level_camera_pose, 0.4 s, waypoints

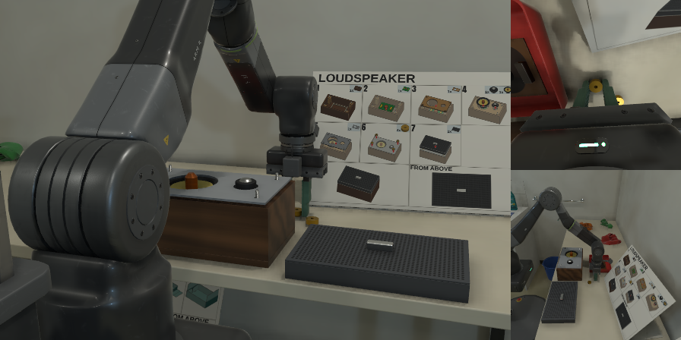R 77 366 1062, 0 100 0, 94 0 -33, 24. Base. Camera 381, 0 26 97, 100 1 0
R519592516500600500594500467024 B500500500

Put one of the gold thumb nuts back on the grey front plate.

R516566506500600500599500511000
